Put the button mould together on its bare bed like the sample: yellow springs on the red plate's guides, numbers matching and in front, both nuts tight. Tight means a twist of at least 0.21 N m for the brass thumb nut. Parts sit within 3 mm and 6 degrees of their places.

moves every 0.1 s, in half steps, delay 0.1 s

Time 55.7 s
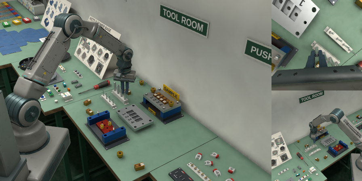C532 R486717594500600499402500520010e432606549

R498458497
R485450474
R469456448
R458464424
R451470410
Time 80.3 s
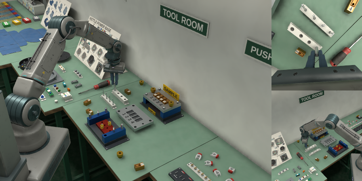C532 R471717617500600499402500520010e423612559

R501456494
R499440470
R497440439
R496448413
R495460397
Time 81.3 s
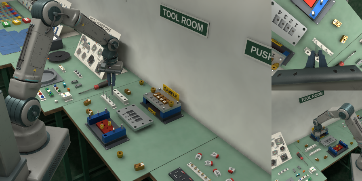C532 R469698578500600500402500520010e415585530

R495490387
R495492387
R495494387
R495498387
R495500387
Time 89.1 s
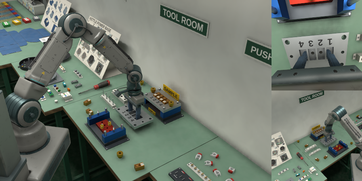C532 R497720554500600500445500583057e434601541

R447414466
R428436452
R414462445
R409480441
R413496443498500501500
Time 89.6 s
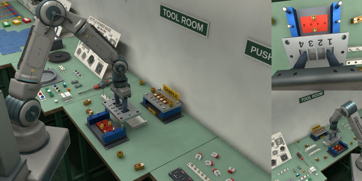C532 R478706541500600500445500583057e418584527

R422508449e463474467
R444514463e478486481
R468512478
R488506489
hold
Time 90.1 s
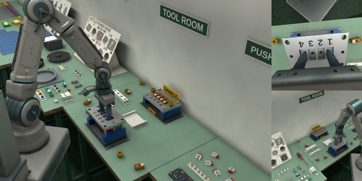C532 R465709532500600499445500583057e413580522

hold
hold
R500498500
R502500499
R502508499
R500514500
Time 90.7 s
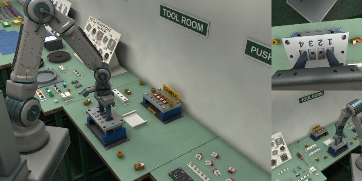C532 R465711532500600500445500583057e414581522

R500518500
R500518500
R499518498
R499518498
R500512500
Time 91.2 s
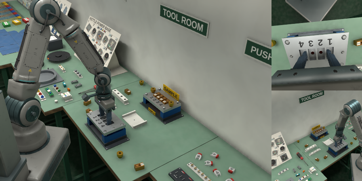C532 R465717532499600499445500583057e418584526

R500506500
hold
R499498498
R500498500
hold
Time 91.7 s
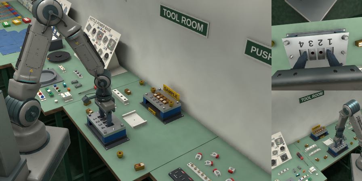C532 R465718532499600500445500583057e419584526

R500500500500500500510
R500500500500500500507
hold
hold
hold
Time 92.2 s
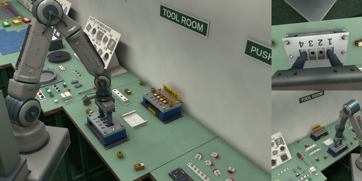C532 R465718532500600500445500583064e419584526

hold
R499490498
R499480503
R502466525
R506460554
R508470579
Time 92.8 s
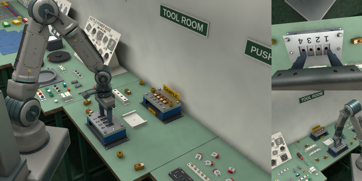C532 R465711538500600500445500583064e414582525

R509488595499500498460
R511500604500500500460
R509506605500500500463
R509512603
R508516601e498540562
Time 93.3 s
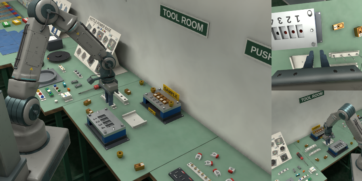C532 R468711565500600499445501583018e412589539

R508518594e501542558
R506518580e504540548
R505518557
R504514534
R502508513
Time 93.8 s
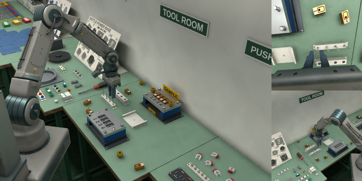C532 R470716584500600499445501583018e413598551

R501502502501500502500
hold
hold
R500508500
R502516499
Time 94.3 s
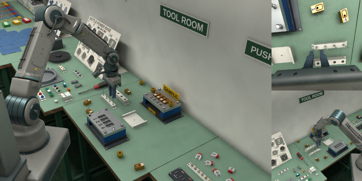C532 R470717584500600499445500583018e414599551

R502518499
R502516499
R502512499
R500508500
hold
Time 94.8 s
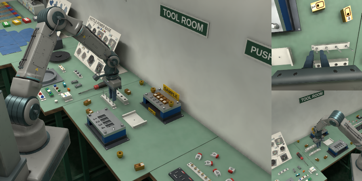C532 R470720584500600499445500583018e415601552

hold
R500500500500500500482
hold
hold
hold
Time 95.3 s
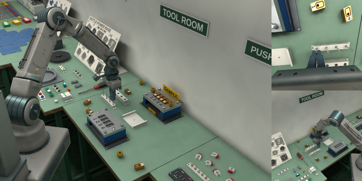C532 R470721584500600499445500583003e415601553

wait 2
R500484500
R501466497
R498442487
R492428471
R486430447
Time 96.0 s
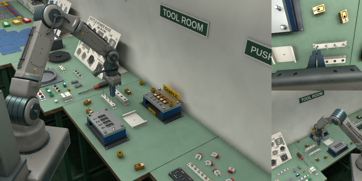C532 R469709581500600500445500583003e411594546

R482442428
R480460414
R477474406
R476486405
R476494405
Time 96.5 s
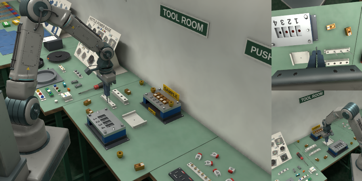C532 R464699558500600500445500583003e406582527

R479502413
R483510425
R488516447
R492516471
R498510489
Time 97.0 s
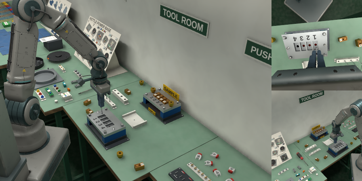C532 R460702541499600500445500583003e406578518

hold
R500500500
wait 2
R500502500
R500504500
R499512498
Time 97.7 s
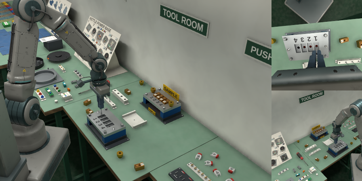C532 R460703540499600499445500583003e406578519

R499518498
R500526500
R501532502e511514531
R502534499
R500532500
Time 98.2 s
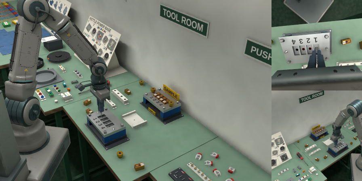C532 R459709540499600499445500583003e409581525

R500524500
R500514500
R499506498
hold
R500500500
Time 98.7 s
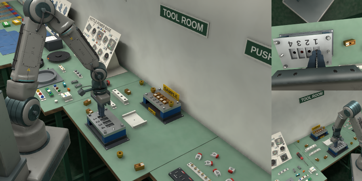C532 R459714540499600500445500583003e412583527

hold
hold
R500506500
R500512500500500500510
hold
R500502500
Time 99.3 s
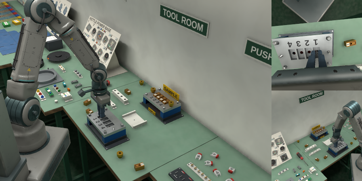C532 R459715540499600499444500583013e413583528

hold
hold
hold
hold
hold
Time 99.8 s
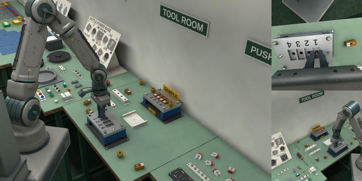C532 R459715540499600500445500583013e413583528

hold
hold
hold
hold
R500490500
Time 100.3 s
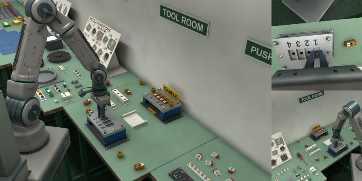C532 R459715540499600500445500583013e413583528

R501480504
R502476528
R507476556
R510482583
R512488596500500500504
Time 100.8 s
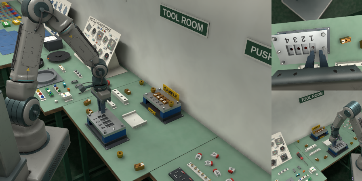C532 R460710548499600499445500583013e409583530

R511496601
R511500604
R511506604
R511510601
R510518593
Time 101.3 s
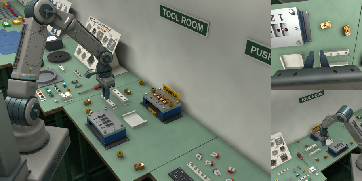C532 R463710576499600499445501583017e408593545

R508522579
R506524552
R504522527
R501514509
hold
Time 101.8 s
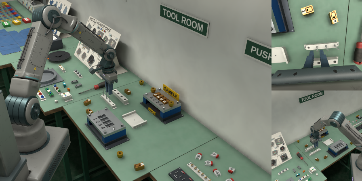C532 R465716591499600499445501583017e410600553

hold
hold
R502508499
R500516500
R500520500e499512513
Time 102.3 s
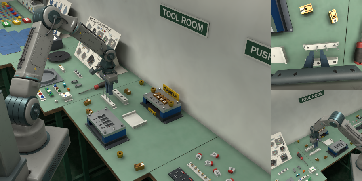C532 R465717591500600499445500583017e411601554

R500518500
R500512500
R500508500
hold
hold
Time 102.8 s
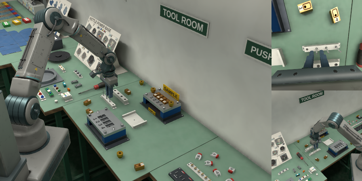C532 R465721591500600499445500583017e411603556

R500500500500500500482
hold
hold
hold
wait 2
R500484500
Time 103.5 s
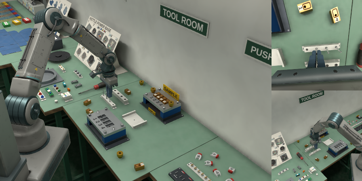C532 R465721591500600499445500583003e411603556

R501468494
R500452476
R499444452
R496444430
R496450416
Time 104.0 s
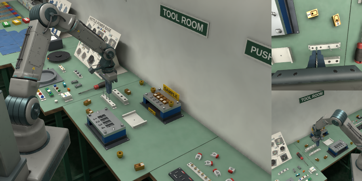C532 R465708582500600500445500583003e408593546

R496458409
R497462407
R498466405
R497472403
R496480401
